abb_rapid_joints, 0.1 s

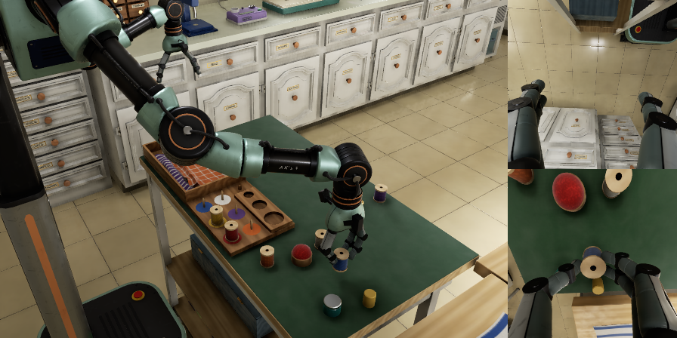R joints 19 44 51 42 -80 -27, 441 -619 81, 0 0 -100, 100 1 0, 24, tips 0 -21 145, 12 20 146, -12 21 147. L joints 18 17 91 17 -109 0, 505 337 163, 0 1 -100, -100 0 0, 126, tips 0 75 145, 12 -74 147, -12 -74 146. Torso joints 872. Base. Camera -117 -1169 827, 44 71 -56, 84 -54 -2
T_ROB_R: MoveAbsJ [18.9,44.4,50.9,42.1,-79.6,-26.9], vmax, fine, tool0;
T_ROB_R: g_MoveTo 24.2;
T_ROB_R: Set_thumb [0.0,-21.1,145.2];
T_ROB_R: Set_index [11.5,19.6,146.5];
T_ROB_R: Set_middle [-11.5,20.7,146.7];
T_ROB_L: MoveAbsJ [18.4,16.8,91.2,16.7,-109.4,0.4], vmax, fine, tool0;
T_ROB_L: g_MoveTo 126.1;
T_ROB_L: Set_thumb [0.0,75.1,145.4];
T_ROB_L: Set_index [11.5,-73.6,147.1];
T_ROB_L: Set_middle [-11.5,-74.0,146.3];
Set_torso [871.5];
Set_base [0.0,0.0,0.0];

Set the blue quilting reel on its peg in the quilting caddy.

T_ROB_R: MoveAbsJ [13.1,46.6,61.5,45.6,-82.9,-20.7], vmax, fine, tool0;
T_ROB_R: g_MoveTo 9.5;
T_ROB_R: Set_thumb [0.0,-9.5,140.9];
T_ROB_R: Set_index [11.5,11.2,143.9];
T_ROB_R: Set_middle [-11.5,11.2,144.1];
T_ROB_L: Set_thumb [0.0,75.2,145.3];
T_ROB_L: Set_index [11.5,-73.5,147.2];
T_ROB_L: Set_middle [-11.5,-73.9,146.4];
Set_base [-0.1,-0.1,0.0];
